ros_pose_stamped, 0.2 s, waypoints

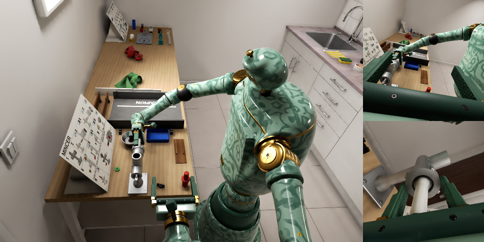R 554 -61 939, -6 100 0, 14 1 99, 59. L 397 281 1163, 6 -100 0, -100 -6 0, 110. Base. Camera 439 743 1811, -8 -76 -65, -100 3 8
right_pose: {position: {x: 0.5536, y: -0.0609, z: 0.9395}, orientation: {x: -0.030, y: -0.706, z: -0.703, w: 0.072}}
right_gripper: {position: 0.0586}
left_pose: {position: {x: 0.3967, y: 0.2806, z: 1.1634}, orientation: {x: 0.514, y: -0.487, z: 0.515, w: 0.483}}
left_gripper: {position: 0.1100}
base: {forward: 0.0000, left: 0.0000, turn_left: 0.000}

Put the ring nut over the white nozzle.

right_pose: {position: {x: 0.5531, y: -0.0609, z: 0.9379}, orientation: {x: -0.152, y: -0.689, z: -0.682, w: 0.193}}
right_gripper: {position: 0.0486}
left_pose: {position: {x: 0.3966, y: 0.2808, z: 1.1634}, orientation: {x: 0.514, y: -0.487, z: 0.515, w: 0.483}}
base: {forward: 0.0000, left: -0.0001, turn_left: 0.000}
